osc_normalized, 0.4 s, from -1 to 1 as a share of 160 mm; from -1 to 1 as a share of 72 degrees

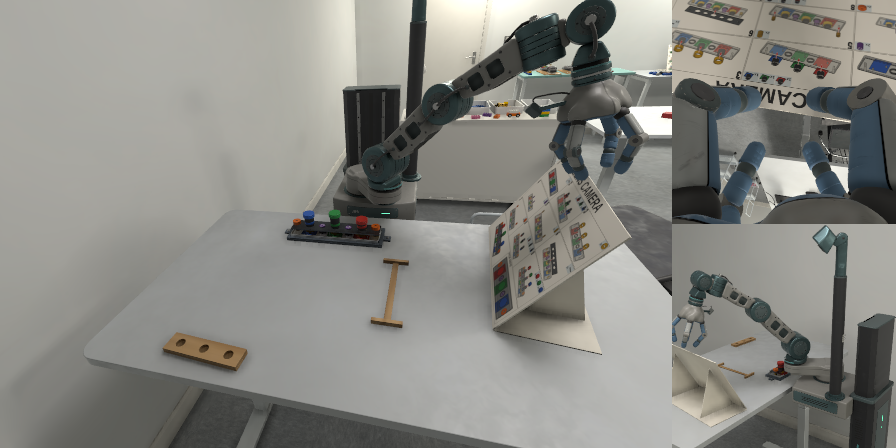R 452 534 301, 19 25 -95, -68 73 6, 66, tips 0 -42 157, 42 0 157, 0 42 158, -42 0 157. Base. Camera 1165 189 568, -82 -23 -52, -23 97 -7

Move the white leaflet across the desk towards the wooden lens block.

[0.010, -0.016, -0.083, -0.026, 0.024, -0.007, 0.18, 0.000, 0.000, 0.000, 0.000, 0.000, 0.000, 0.000, 0.000, 0.000, 0.000, 0.000, 0.000, 0.000, 0.000, 0.000]
